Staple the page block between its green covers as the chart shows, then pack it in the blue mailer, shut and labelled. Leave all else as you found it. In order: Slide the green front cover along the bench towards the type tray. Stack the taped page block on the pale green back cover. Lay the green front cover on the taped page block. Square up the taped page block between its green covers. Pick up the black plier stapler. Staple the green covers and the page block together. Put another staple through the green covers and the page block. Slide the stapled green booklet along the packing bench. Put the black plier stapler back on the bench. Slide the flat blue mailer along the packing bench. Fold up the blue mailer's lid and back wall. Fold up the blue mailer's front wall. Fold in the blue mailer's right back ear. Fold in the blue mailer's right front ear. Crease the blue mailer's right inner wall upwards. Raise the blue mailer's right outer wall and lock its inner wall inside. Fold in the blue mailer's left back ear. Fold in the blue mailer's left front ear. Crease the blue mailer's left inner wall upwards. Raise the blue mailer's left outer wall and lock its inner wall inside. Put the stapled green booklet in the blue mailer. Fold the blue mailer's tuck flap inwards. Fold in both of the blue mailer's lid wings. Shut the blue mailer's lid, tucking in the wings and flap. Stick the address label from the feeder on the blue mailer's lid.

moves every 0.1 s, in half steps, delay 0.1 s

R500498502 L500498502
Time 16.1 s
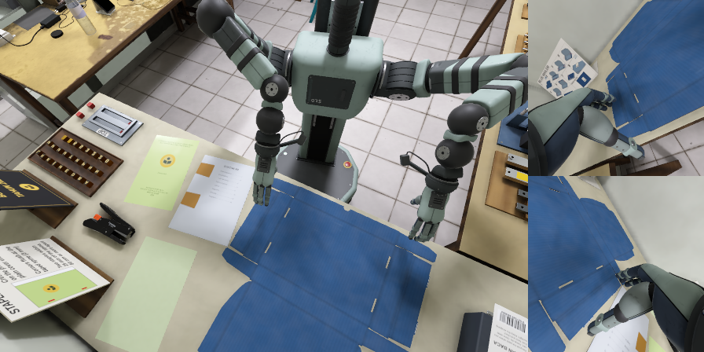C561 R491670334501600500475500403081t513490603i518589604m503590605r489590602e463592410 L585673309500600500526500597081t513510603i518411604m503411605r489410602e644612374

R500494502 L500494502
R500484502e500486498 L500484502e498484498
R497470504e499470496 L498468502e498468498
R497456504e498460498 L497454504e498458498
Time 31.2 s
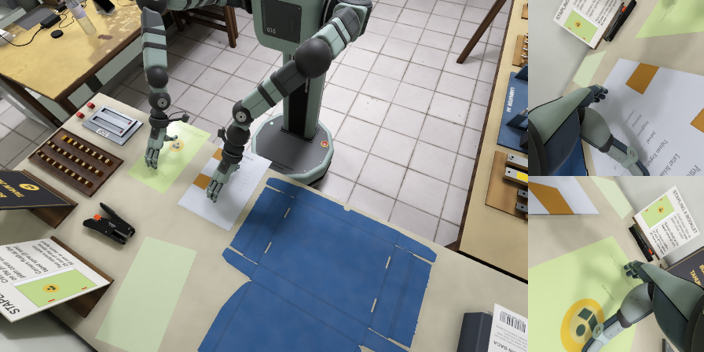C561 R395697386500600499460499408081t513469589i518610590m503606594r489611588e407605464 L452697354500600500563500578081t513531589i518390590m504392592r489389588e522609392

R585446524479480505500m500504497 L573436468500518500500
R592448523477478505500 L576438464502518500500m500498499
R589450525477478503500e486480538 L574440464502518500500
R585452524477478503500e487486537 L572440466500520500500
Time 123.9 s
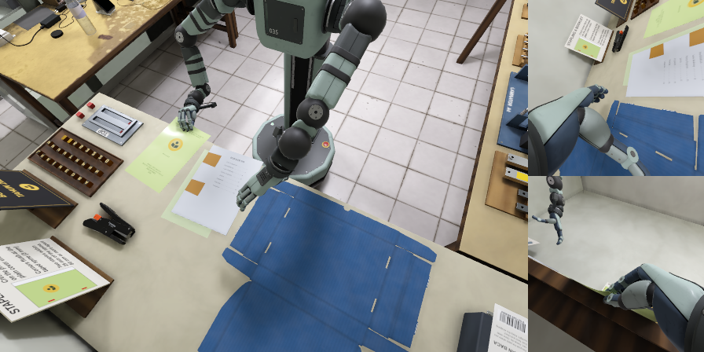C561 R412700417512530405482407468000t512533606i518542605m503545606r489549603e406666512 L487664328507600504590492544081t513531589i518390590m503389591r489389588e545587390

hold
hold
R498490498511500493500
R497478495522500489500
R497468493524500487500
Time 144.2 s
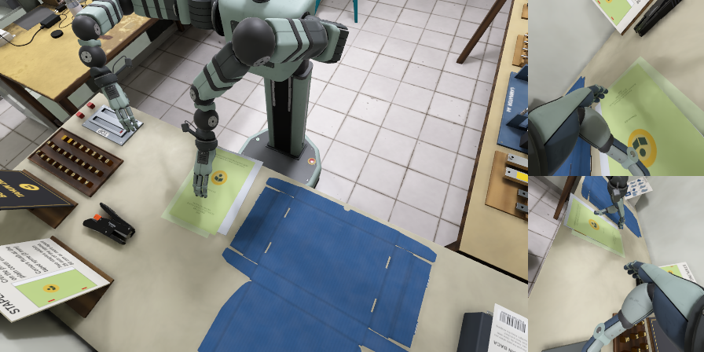C561 R373667405500600500544500410081t513469589i518610590m503611591r490611587e370617491 L441689354500600500523500597081t513531589i518390590m503389591r489389588e488588379

L534548487
L512538498
L502534500
L502532500
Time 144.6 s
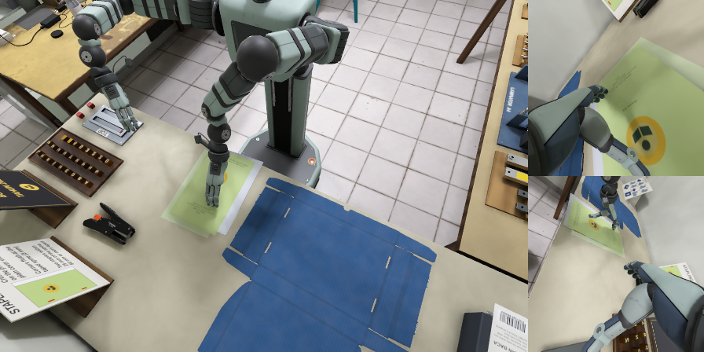C561 R374666405500600500544500410081t513469589i518610590m503611591r490611587e370617491 L446699351500600500524499597081t513531589i518390590m503389591r489389588e489594374

L502518500
hold
hold
hold
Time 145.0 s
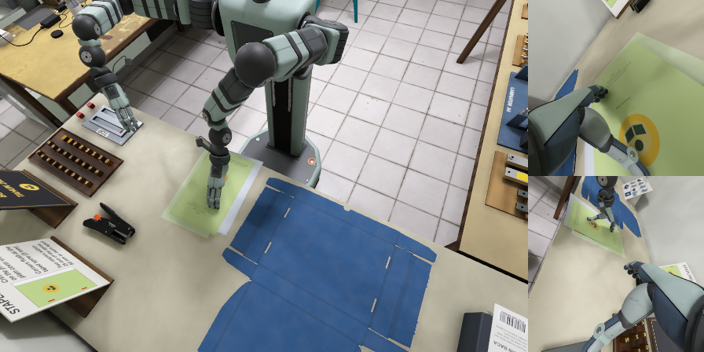C561 R374667405500600500544500410081t513469589i518610590m503611591r490611587e370617491 L446703351500600500524500597081t513531589i518390590m503389591r489389588e488598373

L502500500
L502504500
L504506501
L504508501
L502510502500502500500m500501501
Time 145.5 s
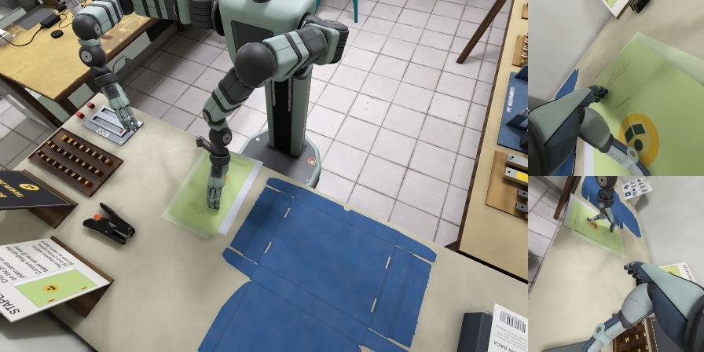C561 R374666405500600500544500410081t513469589i518610590m503611591r490611587e370617491 L446703351500600500524500597081t513531589i518390590m503389590r489389588e487598373

L497510510500514500500
L490510517502526500500
L487510520502532500500
L487508522502536500500
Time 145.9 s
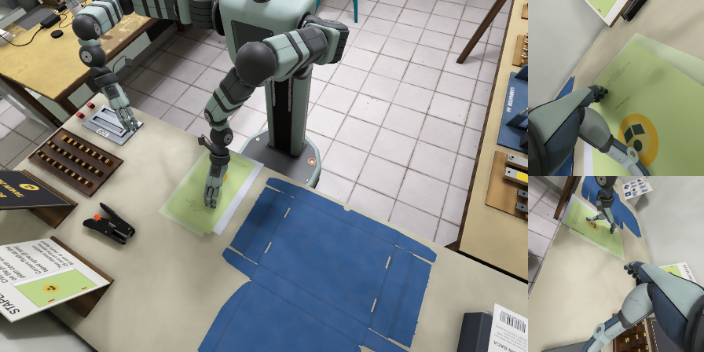C561 R374667405500600500544500410081t513469589i518610590m503611591r490611587e370617491 L444703352500600500535501594081t513531588i518390589m502389590r489389588e488597373

L487508522502536500500t500500501m502501502
L485510522500536500500
L487510522500534500500m503501502
L487510522502534500500m503501502
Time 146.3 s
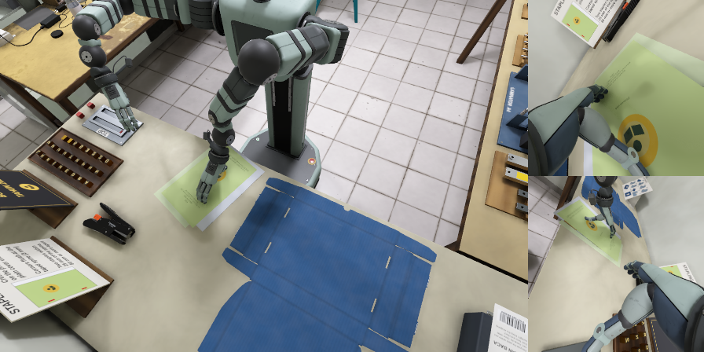C561 R374666405500600500544500410081t513469589i518610590m503611591r490611587e370617491 L441703356500600499558501582081t512532589i518390589m502389590r489389588e490596372

L489510519502536500500
L494510517502538500500t502500500
L494510515500538498500
L494510513500538498500m502502502
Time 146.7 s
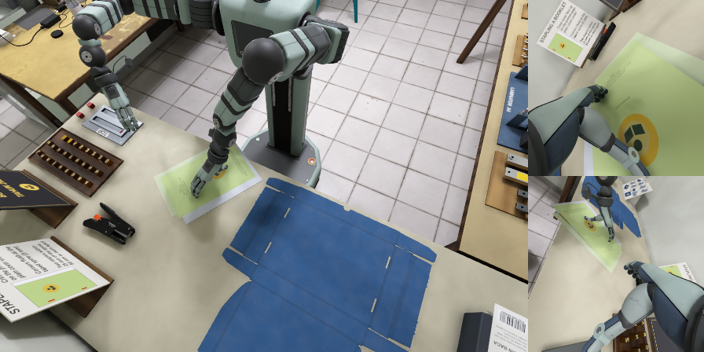C561 R374666405500600500544500410081t513469589i518610590m503611591r490611587e370617491 L438703359500600500576501565081t513532589i518390590m503389591r489389588e492594371

L496508514502536500500
L496508514502536500500
L496510514502538498500
L496510512502538498500t498499501
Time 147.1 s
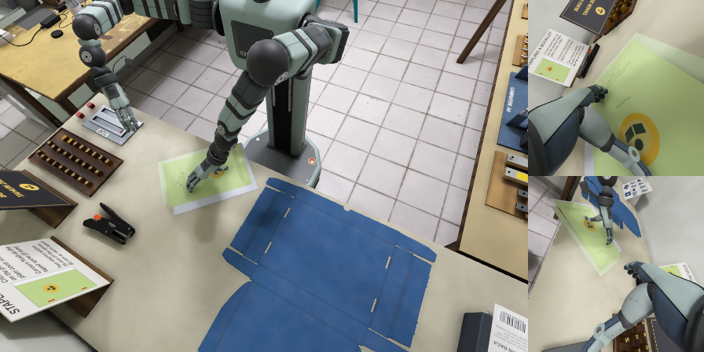C561 R374666405500600500544500410081t513469589i518610590m503611591r490611587e370617491 L436703362499600499590501543081t514532588i518390590m503389591r489389588e494594369

L496510512502538498500
L496510512500538498500
L499510506500538498500t497499501
L504510501500538498500
